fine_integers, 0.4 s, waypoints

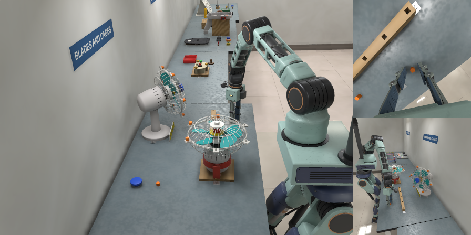R 225 -562 25, 0 0 -100, -51 -86 0, 40. Base. Camera 324 1017 863, 11 -88 -46, -99 -10 -6
22511,-56217,2543,30268,-8267,43,3973,0,0,0

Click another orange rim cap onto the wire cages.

22508,-56219,2570,30263,-8263,47,73,2,-2,0
